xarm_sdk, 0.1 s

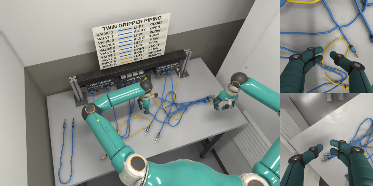R 499 -182 203, -1 0 -100, 1 100 0, 15, tips 0 -16 146, 12 16 146, -12 16 147. L 488 241 81, 1 0 -100, -86 -51 -1, 15, tips 0 17 146, 12 -16 147, -12 -16 147. Base. Camera -127 199 1128, 57 7 -82, 14 -99 2
right.set_servo_cartesian([499.0, -182.0, 202.6, -180.0, -0.7, 179.5])
right.set_gripper_position(102)
right.move_thumb(0.0, -16.2, 145.8)
right.move_index(11.5, 16.0, 146.2)
right.move_middle(-11.5, 15.9, 146.6)
left.set_servo_cartesian([488.0, 241.4, 81.1, -179.6, 0.1, -59.6])
left.set_gripper_position(103)
left.move_thumb(0.0, 16.5, 145.6)
left.move_index(11.5, -15.8, 146.8)
left.move_middle(-11.5, -15.8, 147.0)
base.move(0.0, 0.0, 0.0)

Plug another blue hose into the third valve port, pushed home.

right.set_servo_cartesian([499.1, -182.1, 203.0, -180.0, -0.7, 179.5])
right.set_gripper_position(103)
right.move_thumb(0.0, -16.7, 145.6)
right.move_index(11.5, 16.8, 147.0)
right.move_middle(-11.5, 16.5, 147.1)
left.set_servo_cartesian([452.9, 221.1, 73.1, -180.1, -0.1, -39.6])
left.set_gripper_position(137)
left.move_thumb(0.0, 20.5, 145.6)
left.move_index(11.5, -18.8, 146.8)
left.move_middle(-11.5, -19.8, 147.0)
base.move(0.1, 0.1, 0.0)
